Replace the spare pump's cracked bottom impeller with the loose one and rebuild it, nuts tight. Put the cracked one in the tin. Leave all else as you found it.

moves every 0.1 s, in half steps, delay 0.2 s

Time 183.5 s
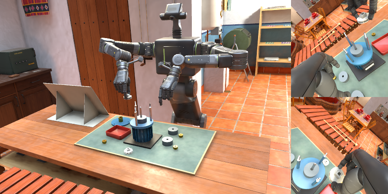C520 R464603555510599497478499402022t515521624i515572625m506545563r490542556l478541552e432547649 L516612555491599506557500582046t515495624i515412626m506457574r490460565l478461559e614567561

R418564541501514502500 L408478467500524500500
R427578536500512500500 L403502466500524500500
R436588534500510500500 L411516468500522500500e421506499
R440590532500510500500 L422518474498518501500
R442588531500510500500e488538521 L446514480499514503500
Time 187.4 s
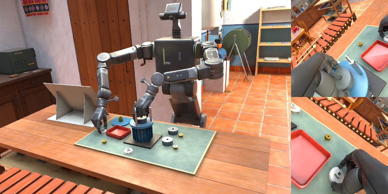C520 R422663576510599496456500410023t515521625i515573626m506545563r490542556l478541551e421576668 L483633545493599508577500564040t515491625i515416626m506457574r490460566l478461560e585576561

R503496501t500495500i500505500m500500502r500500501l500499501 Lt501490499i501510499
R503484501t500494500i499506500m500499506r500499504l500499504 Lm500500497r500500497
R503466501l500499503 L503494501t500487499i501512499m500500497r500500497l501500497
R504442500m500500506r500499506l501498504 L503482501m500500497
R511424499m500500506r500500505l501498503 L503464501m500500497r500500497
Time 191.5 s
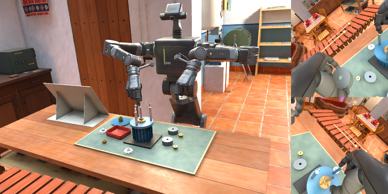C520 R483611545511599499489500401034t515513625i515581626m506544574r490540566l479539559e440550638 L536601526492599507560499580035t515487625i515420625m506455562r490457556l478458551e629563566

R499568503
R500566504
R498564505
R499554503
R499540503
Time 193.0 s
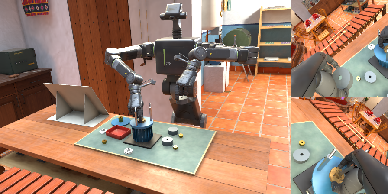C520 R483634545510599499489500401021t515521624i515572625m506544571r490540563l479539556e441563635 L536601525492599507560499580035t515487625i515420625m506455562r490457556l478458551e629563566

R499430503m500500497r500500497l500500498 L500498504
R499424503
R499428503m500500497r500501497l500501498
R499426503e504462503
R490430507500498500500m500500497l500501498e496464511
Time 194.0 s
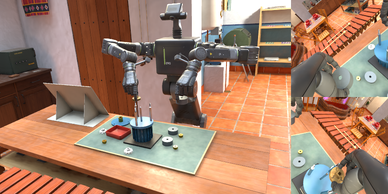C520 R479605547510599499494500400021t515521624i515572625m506544564r490542556l478541551e437548642 L536602525492599506560500580035t515487625i515420625m506455562r490457556l478458551e630562566

R413538545502470499500
R431566536500480500500
R452590528500488500500e479554526
R465602520500490500500e489554514
R474608515500492500500e495550509 L501498502
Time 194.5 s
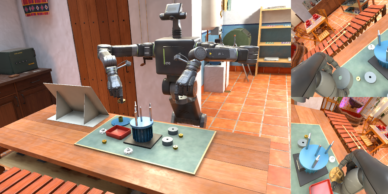C520 R456613560510599502520500402022t515521624i515572625m506545563r490542556l478542551e426558657 L535601526492599506560500580035t515487625i515420625m506455562r490457556l478458551e630562566

R477612516500492500500
R478600513498492501500
R478598513498494501500
R481576512500496500500
R487556511500496500500
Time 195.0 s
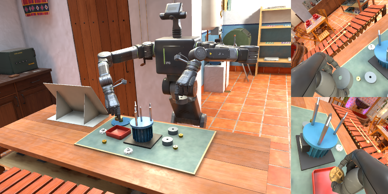C520 R449641563510599503527500404022t515521624i515572625m506545563r490542556l478542551e424572659 L536601526492599506560500580035t515487625i515420625m506455562r490457556l478458551e630562566

R494530505
hold
hold
hold
R499512503
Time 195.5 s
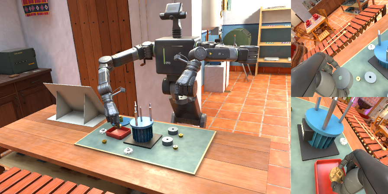C520 R447651565510599503529500404022t515521624i515572625m506545563r490542556l478542551e425580659 L536601526492599506560500580035t515487625i515420625m506455562r490457556l478458551e630562566

R498528501e505512493
R498542501e508518489
R500542500
R499534503
R502524504t500508499i501491499r500501500
R501512502t500503500i500497500
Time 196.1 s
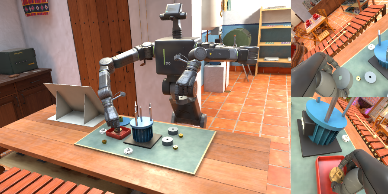C520 R447658565510599503529500404022t515521624i515572625m506545563r490542556l478542551e427583658 L536602526492599506560500580035t515487625i515420625m506455562r490457556l478458551e630563566

Rt500499500i500501500r500499500
Rt500499500r500499500
Rt500498500i500502500
Rt500498500i500502500
R499496503t500494500i500506500m500500502r500500501l500499501
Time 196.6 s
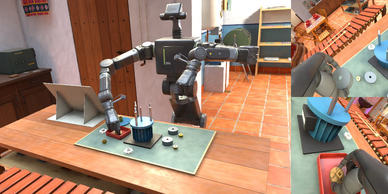C520 R447662565510599503529500404024t515520624i515573625m506545563r490542557l478542551e427585657 L536601526492599506560500580035t515487625i515420625m506455562r490457556l478458551e630562566

R499486503i500506500m500499506r500500503l500500503
R501472502m500500506r500499504l500499504
R502452499m500500506r500499507l501498506 Lt499488499i502513499
R502440495m500500505
R505440473500492500500m500499504r500500504l500500502
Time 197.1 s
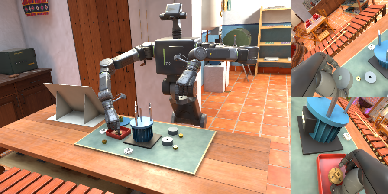C520 R447660565510599503529500404033t515514624i515580625m506544568r490541559l478541554e427584658 L535601526492599506560500580035t515487625i515420625m506455562r490457556l478458551e630562566

R507452452500482500500m500499503r500500502l500500502
R513470436500478500500
R513486436500478500500m500500501r500500501
R511496450500482500500l501499501 Lt502487499i501512499
R508496467500488500500
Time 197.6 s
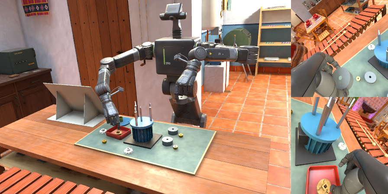C520 R448648556510599504538500408033t515513624i515580625m506543574r490540565l478540559e430581650 L535601526492599506560500580035t513488624i516420626m506455562r490457556l478458551e630562566

R505496487
hold
hold
hold
hold
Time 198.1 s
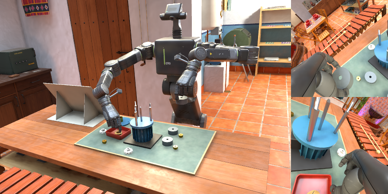C520 R449648547509599505547500412033t515513624i515580625m506543574r490540566l479539560e438584640 L536601526492599506560500580035t514487625i516420626m506455562r490457556l478458551e630562566

hold
R499498503 Lt502488498i500512498
R497498504
R496498506 B500500502
R493498508500502500500 B500500504
R492496511e494492505 B500500505
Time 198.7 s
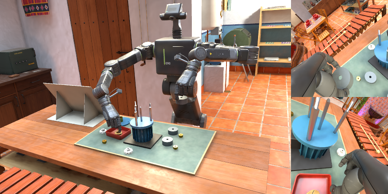C520 R449648548509599505547500412033t515513624i515580625m506543574r490540566l479539560e438584641 L536601525492599506560500580035t515487624i515420625m506455562r490457556l478458551e630562566

R488496512500502500500 B500500506
R486496513498504501500 B500500508
R485500514 B500500509
R482498517500504500500 B500500510
R480498518500504500500 B500500512
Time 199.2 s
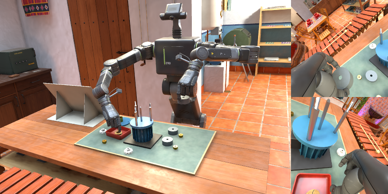C520 R449648548509599505547500412033t515513624i515580625m506543574r490540566l479539560e437582641 L538601525491599506558500581035t515487624i515420625m506455562r490457556l478458551e632562568

R477496521500506500500 B500500513
R476498524500506500500 B500500514
R474498524500506500500 B500500515
R471498525499506498500 B500500517
R467496526499508498500 B500500518
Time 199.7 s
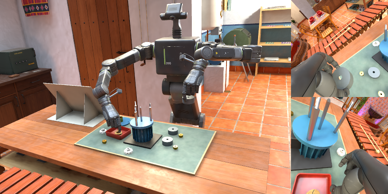C520 R449648548509599505547500412033t515513624i515580625m506543574r490540566l479539560e433582641 L544601525491599506555500583035t515487624i515420625m506455562r490457556l478458551e636562571

R468498528500508500500 B500500519
R466498530500508500500e478490526 B500500520
R465498532500508500500 B500500520
R462496532500508500500 B500500521
R462498533500508500500 B500500522
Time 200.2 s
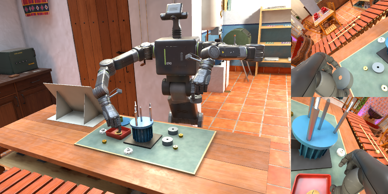C520 R449648548509599505547500412033t515513624i515580625m506543574r490540566l479539560e430581641 L554601525491599505549500587035t515487624i515420625m506455562r490457556l478458551e642562577

R461498535500510500500 B500500523
R458498535500510500500 B500500524
R458498536500510500500 B500500524
R460498537500510500500 B500500524
R457498537500510500500 B500500525
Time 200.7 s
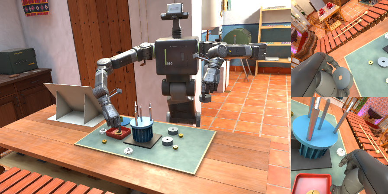C520 R449648548509599505547500412033t515513624i515580625m506543574r490540566l479539560e426580640 L566601526490599504542500591035t515487624i515420625m506455562r490457556l478458551e650562585

R457498538500510500500 B500500526
R456498537500510500500e477486537 B500500526
R456498538500510500500 B500500525
R457496537500510500500 B500500525
R457498538502510500500 B500500525
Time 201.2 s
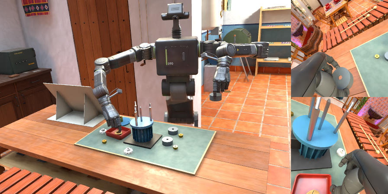C520 R449648548509599505547500412033t515513624i515580625m506543574r490540566l479539560e422578639 L579601528490599503533500594035t515487624i515420625m506455562r490457556l478458551e657562595

R456498537500510500500 B500500526
R455498537500510500500 B500500526
R459498537500510500500 B500500525
R458498537500510500500 B500500525
R458498536500510500500 B500500525
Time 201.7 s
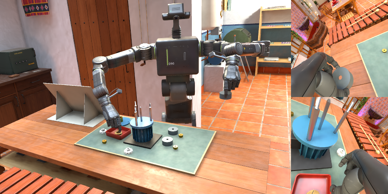C520 R449648547509599505547500412033t515513624i515580625m506543574r490540566l479539560e419576638 L592601532490599502524500597035t515487624i515420625m506455562r490457556l478458551e664562605

R461496535500510500500 B500500524
R460498534500510500500 B500500523
R462498534500510500500 B500500522
R463498533502508500500 B500500522
R465496530500508500500 B500500522
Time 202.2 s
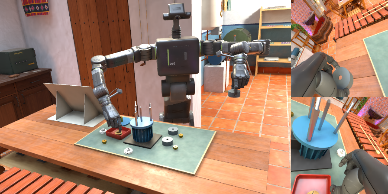C520 R449648547509599504547500412033t515513624i515580625m506543574r490540566l479539560e417574637 L604601536490599501515500599035t515487624i515420625m506455562r490457556l478458551e669562616

R466496530500508500500 B500500521
R468498530500508500500 B500500519
R469498527500508500500 B500500518
R471498525500506500500 B500500517
R473496525500506500500 B500500516
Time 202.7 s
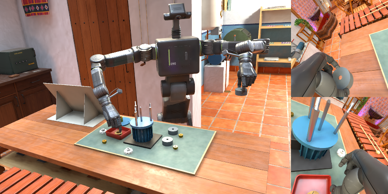C520 R450648547509599505547500412033t515513624i515580625m506543574r490540566l479539560e416572636 L614601541490599501508500600035t515487624i515420625m506455562r490457556l478458551e672562625

R475498523500506500500 B500500515
R477498521500506500500 B500500514
R479498519500506500500 B500500513
R481498517 B500500511
R483498515500504500500 B500500510
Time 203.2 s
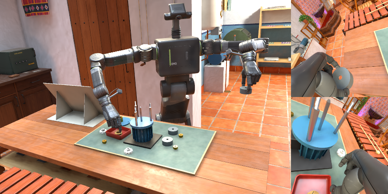C520 R450648547509599505547500412033t515513624i515580625m506543574r490540566l479539560e416571635 L622601545490599500502500600035t515487624i515420625m506455562r490457556l478458551e675562632

R485496514 B500500509
R488496512500504500500 B500500508
R490498510 B500500506
R494498509 B500500504
B500500503
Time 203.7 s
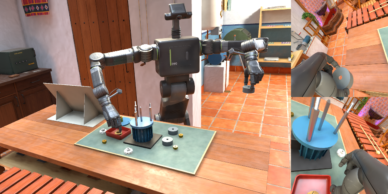C520 R450648547510599505547500412033t515513624i515580625m506543574r490540566l479539560e416569634 L626601548490599500498500600035t515487624i515420625m506455562r490457556l478458551e676562637

R499498504
hold
hold
hold
R508500490500498500500
R516502475500494500500
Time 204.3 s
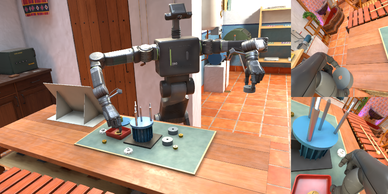C520 R450648547510599505548500412033t515513624i515580625m506543574r490540566l479539560e416569634 L627601548490599500497500600035t515487624i515420625m506455562r490457556l478458551e676562638

R526506454500488500500
R534508438500484500500 Lt500488499
R542512419500480500500
R545512411500480502500
R544512415500480502500
